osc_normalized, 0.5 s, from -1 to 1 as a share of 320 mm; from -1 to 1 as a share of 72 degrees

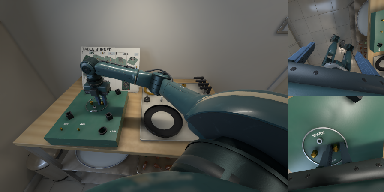R 565 -165 931, 0 1 -100, -74 -67 -1, 22. L 309 251 1210, 0 0 -100, 34 -94 0, 110. Base. Head -41 40. Camera 94 -56 1334, 58 -50 -64, -65 -76 0

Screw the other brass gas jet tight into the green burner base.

[-0.001, 0.002, 0.000, -0.001, -0.007, 0.801, 0.61, 0.000, 0.000, 0.000, 0.000, 0.000, 0.000, -1.00, 0.000, 0.000, 0.000, 0.000, 0.000]
